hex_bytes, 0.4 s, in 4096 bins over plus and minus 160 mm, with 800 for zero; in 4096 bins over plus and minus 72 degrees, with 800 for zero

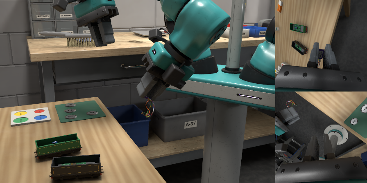R -83 102 751, 28 93 -24, -81 36 45, 14. L 21 199 632, -59 80 13, 78 52 35, 14. Camera 329, 0 30 95, 100 0 0

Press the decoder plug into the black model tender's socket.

9C86C38CD8BA8597D0D898327877C08C38754BFE37
